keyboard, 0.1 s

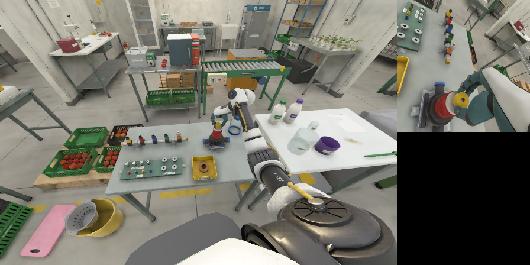R 116 534 578, 0 100 -1, -93 0 38, 24, tips 15 28 124, 24 66 126, 6 66 125, -10 43 56, -22 42 51. Base. Head -22 46. Camera 685, 0 72 69, 100 0 0

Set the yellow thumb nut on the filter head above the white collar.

> a1 e11 x15
